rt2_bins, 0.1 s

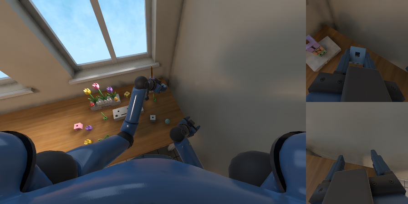R 363 -264 854, 51 -64 -57, -79 -62 0, 72. L 587 -66 953, 47 -57 -67, -76 -65 1, 37. Base. Head 0 56. Camera 101 0 1492, 56 0 -83, 0 -100 0

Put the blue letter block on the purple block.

0 128 128 128 128 128 128 59 137 135 139 129 127 149 189 128 128 128 128 128
